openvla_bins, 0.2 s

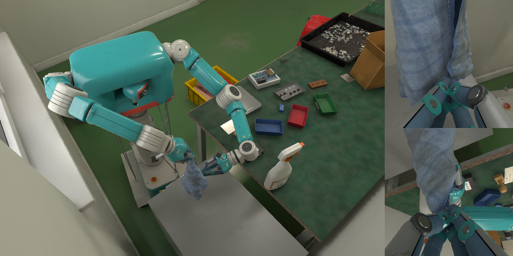R -5 105 913, 58 34 74, 40 -91 10, 0, tips 0 -2 123, 6 0 128, 0 4 127, -7 0 128. L 47 192 1046, -87 46 16, -48 -87 -14, 0, tips 0 4 124, 5 0 127, 0 -5 127, -5 0 127. Camera 1756, -5 -62 -79

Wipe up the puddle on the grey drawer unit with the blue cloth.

128 128 128 128 128 128 0 128 128 128 128 128 128 128 128 128 128 128 128 128 128 128 128 128 128 0 128 150 147 162 128 162 128 94 161 94 128 162
